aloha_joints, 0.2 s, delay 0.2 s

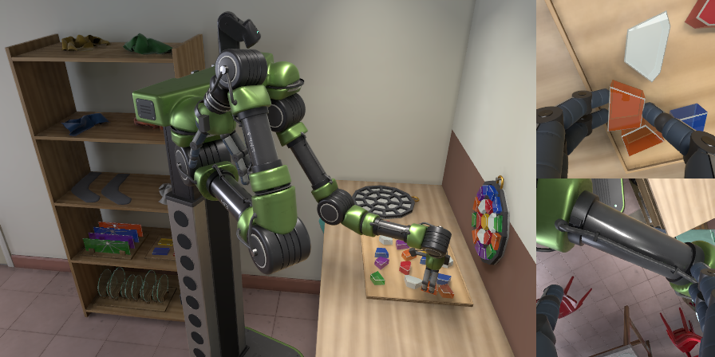R joints 29 79 129 20 115 -14, 232 -345 1446, 0 0 -100, 100 0 0, 126, tips 0 -75 146, 12 74 147, -12 74 147. L joints -6 30 66 -40 -97 -90, 644 233 848, 0 0 -100, 2 100 0, 30, tips 0 24 145, 12 -23 146, -12 -23 147. Torso joints 644. Base. Camera 754 -1014 1855, -45 76 -46, 87 50 -2
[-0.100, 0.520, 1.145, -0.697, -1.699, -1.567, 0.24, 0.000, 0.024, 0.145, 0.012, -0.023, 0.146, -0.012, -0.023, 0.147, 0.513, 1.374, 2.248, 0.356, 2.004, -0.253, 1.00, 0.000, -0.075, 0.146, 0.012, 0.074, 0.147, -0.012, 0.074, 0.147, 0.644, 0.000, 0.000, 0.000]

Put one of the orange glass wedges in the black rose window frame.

[-0.038, 0.459, 1.333, -0.711, -1.779, -1.669, 0.12, 0.000, 0.015, 0.142, 0.012, -0.015, 0.144, -0.012, -0.015, 0.144, 0.513, 1.375, 2.249, 0.355, 2.003, -0.253, 1.00, 0.000, -0.075, 0.146, 0.012, 0.074, 0.147, -0.012, 0.074, 0.147, 0.644, 0.000, 0.000, 0.000]
